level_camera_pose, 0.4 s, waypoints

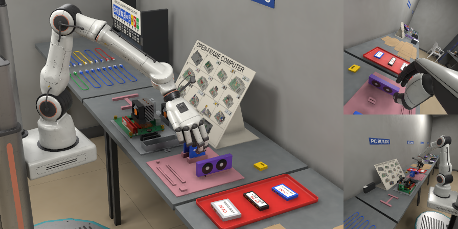R 94 954 1773, 21 98 4, 43 -5 -90, 30, tips 21 41 177, 33 92 178, 9 92 178, -14 57 94, -30 56 85. Base. Camera 1888, 0 42 91, 100 0 0
R523738693521598504543495410030t500500500i500500500m500500500r500500500l500500500 B500500500

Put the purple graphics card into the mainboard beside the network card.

R527739688524597506544495410030t501500499m500501500l501500499
